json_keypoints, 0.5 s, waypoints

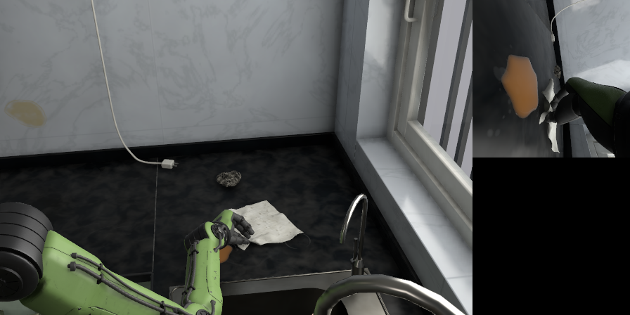R 555 -530 20, 26 -67 -69, 96 19 19, 0, tips 14 41 126, 21 52 126, 5 49 127, -12 47 122. Camera -504 -424 883, 86 -8 -51, -11 -99 -3
{"arm": {"points": [523.3, -449.3, 102.8, 545.3, -531.7, 17.7, 564.5, -528.0, 21.4], "thumb": [14.0, 40.8, 125.6], "index": [21.3, 51.9, 126.1], "middle": [4.5, 49.4, 126.9], "ring": [-12.5, 47.2, 122.0]}}

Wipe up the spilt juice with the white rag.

{"arm": {"points": [488.0, -405.5, 104.2, 518.2, -483.8, 17.8, 537.0, -478.3, 21.7], "thumb": [15.8, 53.7, 120.5], "index": [19.8, 41.6, 122.1], "middle": [4.7, 44.0, 123.5], "ring": [-12.5, 47.9, 122.0]}}
